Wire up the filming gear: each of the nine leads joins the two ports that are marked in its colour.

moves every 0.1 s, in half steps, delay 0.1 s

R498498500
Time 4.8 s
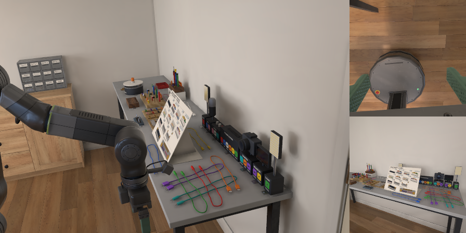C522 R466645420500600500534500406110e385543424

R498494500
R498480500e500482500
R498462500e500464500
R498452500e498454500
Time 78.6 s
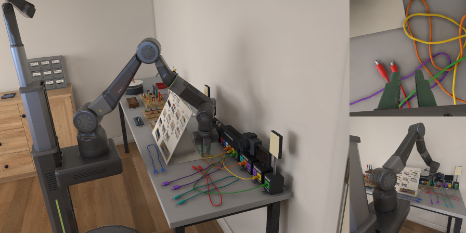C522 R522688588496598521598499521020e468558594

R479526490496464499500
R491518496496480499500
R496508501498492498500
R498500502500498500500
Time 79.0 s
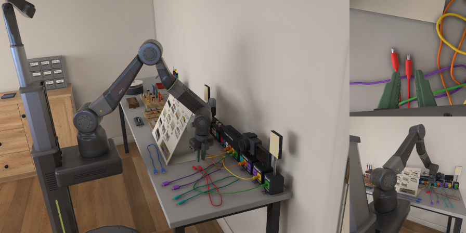C522 R517693585492599515587500549020e470560594

R498498500
hold
R497508503500506500495
R498526509500518500500
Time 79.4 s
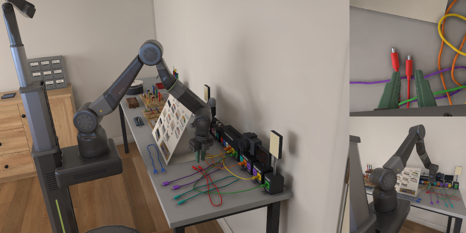C522 R517694585492599515587500550020e470561594

R498538511500520500500
R499542506
R498536502
R498526500
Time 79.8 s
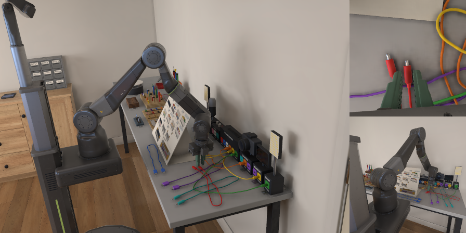C522 R517701587493598516591500540015e474565594

R498512500
R498504500
hold
hold
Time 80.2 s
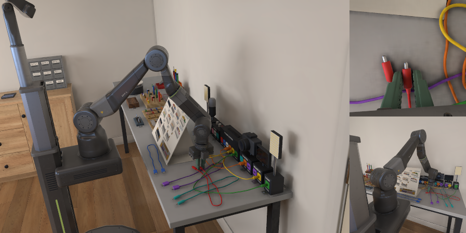C522 R517705587493598516591500540015e475568594

hold
R498498500500500500485
hold
hold
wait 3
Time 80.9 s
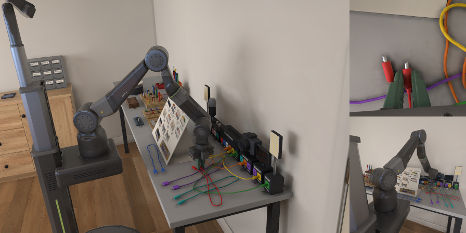C522 R517705587493598516591500540010e476568594

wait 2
R498472500
R500444502
R511414506500504498500
R528400515500512500500
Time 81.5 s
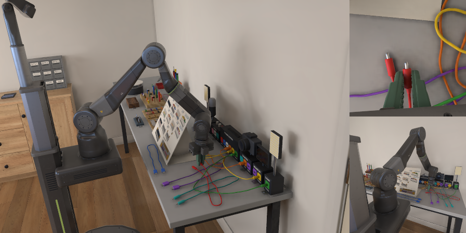C522 R518697587493598516592500540010e473564594

R555412527500532500500
R576440539498552500500
R582470550500562500500
R576490561500566500500
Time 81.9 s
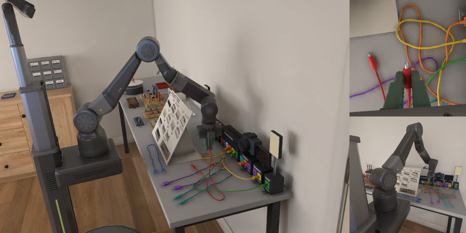C522 R531681593498599516599500513010e467557597

R560502571500570498500
R545508578500570498500
R528514582502570498500
R514520585502570500500
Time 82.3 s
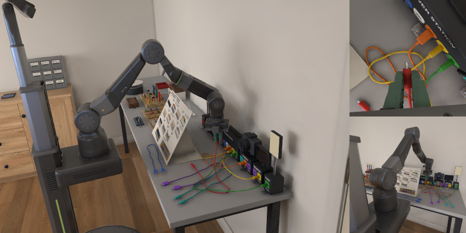C522 R544682609506599515593500462010e470562606

R502522585502568500500
R495524583502566500500
R488524580500566498500
R482526579500564498500
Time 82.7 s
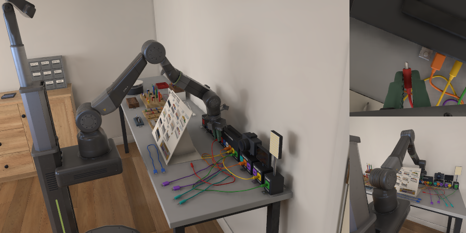C522 R544687627514599511563500422010e470564617

R480528568502556500500
R482528551502546500500
R492528528502528500500
R502526510500512500500
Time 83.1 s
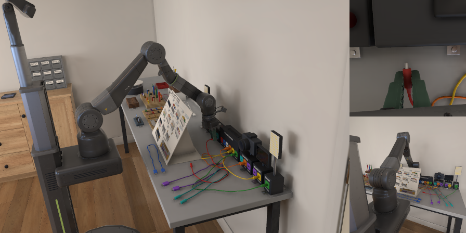C522 R541694640517598505530499405010e469567629

R504516501
hold
R498498498
hold
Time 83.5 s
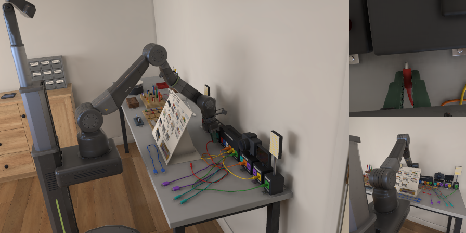C522 R542697641517598504527499404010e470570630

hold
hold
hold
R500498498
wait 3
R506498501503502495500
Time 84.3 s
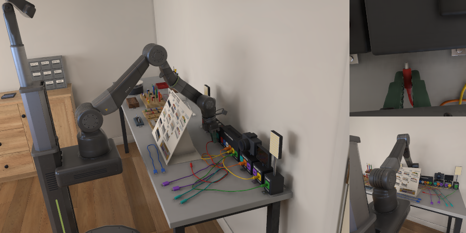C522 R542697640517598504527499404010e471570630

R513498503504502491500
R513498503
R511498504
R511498504
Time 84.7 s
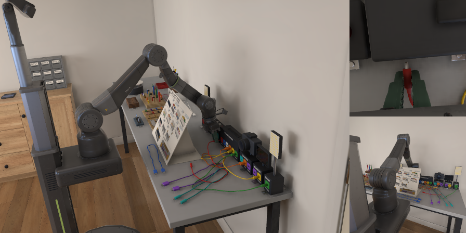C522 R544697641521598506526500404010e471570630

R513498501500500498500
R513498501
R511498504
hold
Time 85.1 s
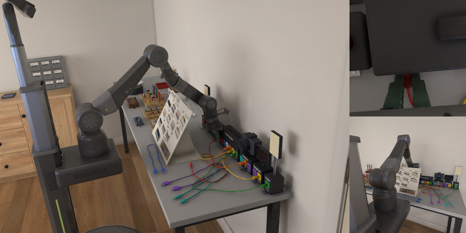C522 R547697641521598506526500404010e472572630

hold
hold
R513496501
R519496504
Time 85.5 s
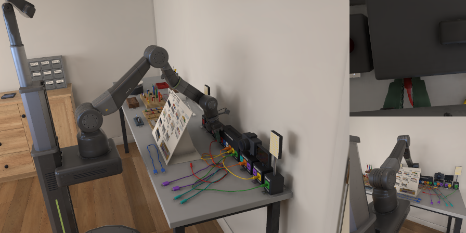C522 R547697642521598505527500404010e472572631

R524496505
R528496506
hold
R521496504
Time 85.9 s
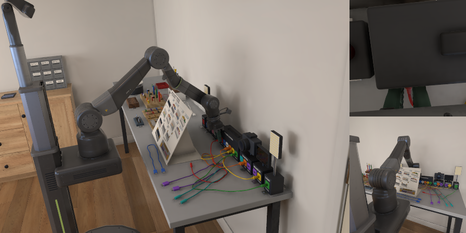C522 R549697642519598505527500404011e473574631

hold
hold
R508498500
R498498498
R493498497501500496500
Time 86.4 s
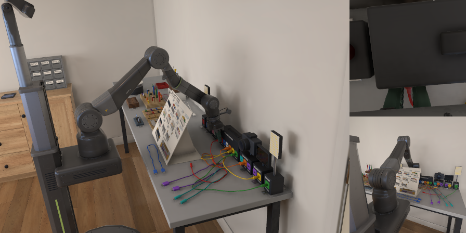C522 R549697642520598505527500404010e473574631

hold
hold
R495498497500500500510
hold
hold
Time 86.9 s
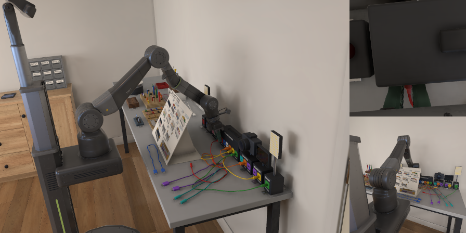C522 R549697642522597506527500404010e473573631

hold
R498492498
R496474499
R490454490500504500500
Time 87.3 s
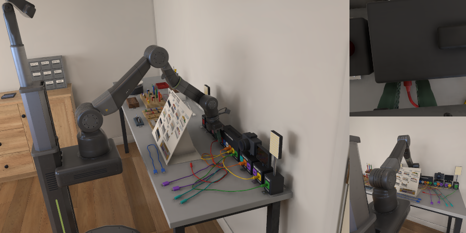C522 R548696642522597506527500404020e472572630

R485450456500528502500
R483460420498552502500
R481470402499564504500
R479478400501568504500
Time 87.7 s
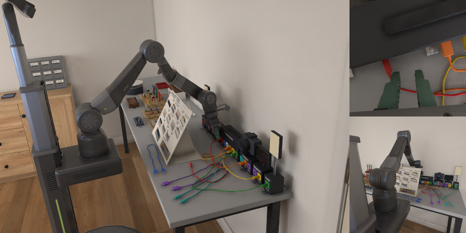C522 R545687630521598500501500400020e468565626

R479482400501570504500
R477484401501570504500
R477484401500570502500
R475486403500572502500
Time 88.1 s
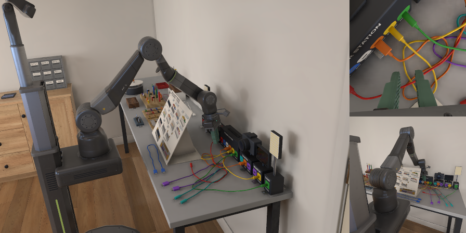C522 R541683609516598491451500413020e467560616

R472488406500572500500
R470488406500572498500
R468490407495572497500
R468492407493572497500
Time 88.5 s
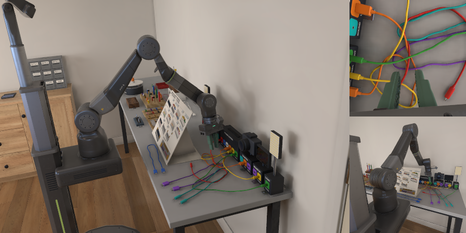C522 R535681588510598485413501450020e466557607

R464492407491570498500
R460492408489570498500
R454494410485570499500
R450496410484568501500
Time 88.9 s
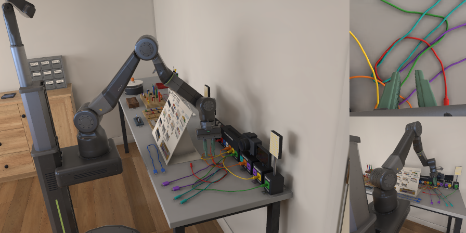C522 R527680568500597475400501501020e465556598

R444498412480568504500
R438500413479566509500
R431504415480564510500
R423508418480560512500
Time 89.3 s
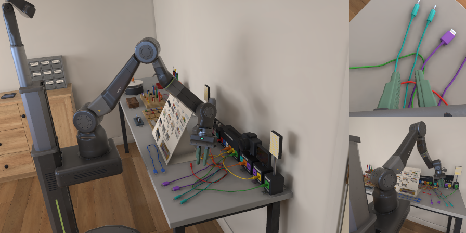C522 R515680549481592466413500549020e467557590

R415516426483552514500
R411524435484542514500
R418536452488524511500
R436544471491508508500
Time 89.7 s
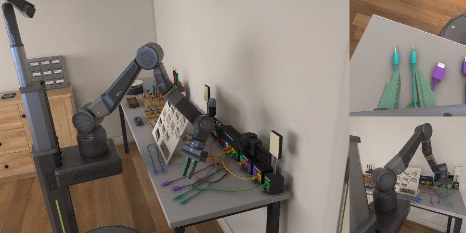C522 R497684533460585466436500577020e469562580

R461542488
R481534496
R494518501
hold
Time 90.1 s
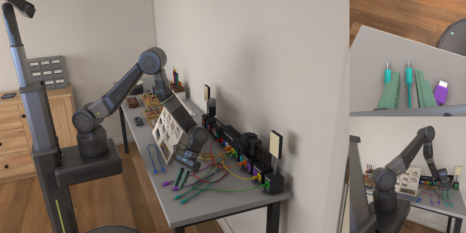C522 R490693531457583464437500577020e472566576

R498498502
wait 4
R498496502
hold
hold
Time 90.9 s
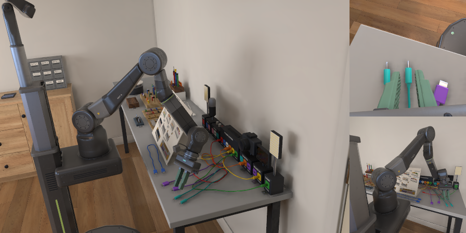C522 R490693531458583464436501577020e472567576

hold
R491518498500508500500
R489536494500514500500
R491544496500510500500
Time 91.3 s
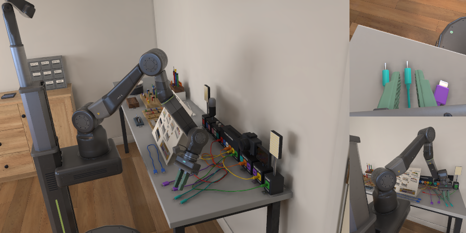C522 R489695530456583466439500579020e473568576

R496540499500504500500
R496530501
R498518500
R498508500
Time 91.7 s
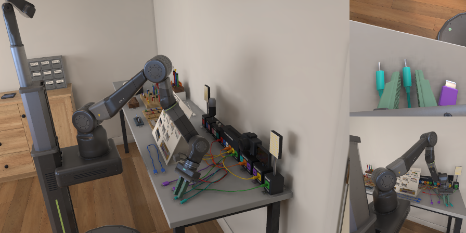C522 R488703530455583468442500581020e477574573

hold
hold
R498498500500500500479
hold
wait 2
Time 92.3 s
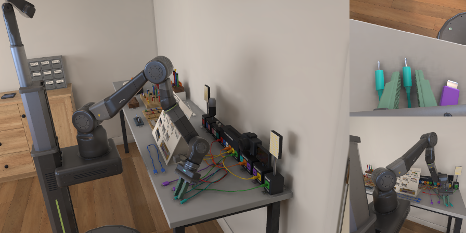C522 R488704530455583468442500581017e478575573

hold
hold
hold
hold
R498474502500496498500
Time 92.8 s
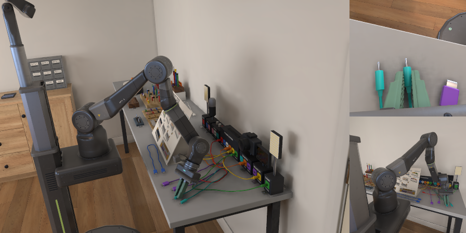C522 R488704530455583468442500581010e478575573

R498446502500488498500
R503420505502466498500
R513408512505444495500
R525414523509430494500
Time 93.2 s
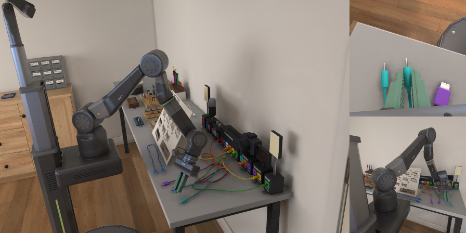C522 R489694530460584463432500574010e472566576

R534428534513424493500
R546448541515422495500
R553464548515420495500
R558480551514418497500
